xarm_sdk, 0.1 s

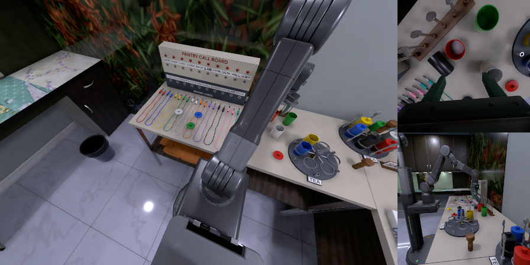R 574 -192 150, 0 0 -100, -58 -81 0, 76. Base. Camera -101 26 699, 53 21 -82, 37 -93 0
arm.set_servo_cartesian([573.6, -191.7, 149.5, 179.9, 0.0, -35.7])
arm.set_gripper_position(587)
base.move(0.0, 0.0, 0.0)

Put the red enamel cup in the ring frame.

arm.set_servo_cartesian([597.6, -199.4, 141.4, 180.1, 0.0, -44.3])
base.move(-0.2, 0.0, 0.0)
